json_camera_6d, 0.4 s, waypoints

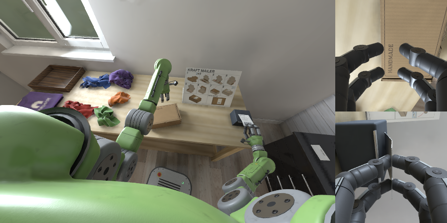R 570 101 783, 12 -78 62, 1 -62 -78, 0, tips 18 -3 145, 18 6 145, -18 5 146, -18 -4 146. L -24 -95 790, 0 54 84, 20 82 -53, 19, tips 19 17 147, 18 -17 146, -18 -17 146, -18 17 147. Base. Head 17 57. Camera 1614, 0 -54 -84
{"right": {"position": [0.570, 0.101, 0.783], "rotation": [-0.993, -0.102, 0.064, 0.013, -0.620, -0.784], "gripper": 0.000, "thumb": [0.018, -0.003, 0.145], "index": [0.018, 0.006, 0.145], "middle": [-0.018, 0.005, 0.146], "ring": [-0.018, -0.004, 0.146]}, "left": {"position": [-0.024, -0.095, 0.790], "rotation": [0.979, -0.172, 0.107, 0.203, 0.825, -0.528], "gripper": 0.019, "thumb": [0.019, 0.017, 0.147], "index": [0.018, -0.017, 0.146], "middle": [-0.018, -0.017, 0.146], "ring": [-0.018, 0.017, 0.147]}, "base": [0.000, 0.000, 0.000], "head": [0.302, 1.000]}

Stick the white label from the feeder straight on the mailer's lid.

{"right": {"position": [0.563, 0.113, 0.718], "rotation": [-0.993, -0.098, 0.062, 0.012, -0.621, -0.784], "gripper": 0.000, "thumb": [0.018, 0.026, 0.124], "index": [0.018, -0.034, 0.113], "middle": [-0.018, -0.036, 0.112], "ring": [-0.018, 0.036, 0.113]}, "left": {"position": [-0.024, -0.096, 0.791], "rotation": [0.979, -0.172, 0.107, 0.202, 0.825, -0.528], "gripper": 0.019, "thumb": [0.019, 0.017, 0.147], "index": [0.018, -0.018, 0.146], "middle": [-0.018, -0.018, 0.146], "ring": [-0.018, 0.017, 0.147]}, "base": [0.000, 0.000, 0.000], "head": [0.302, 1.000]}
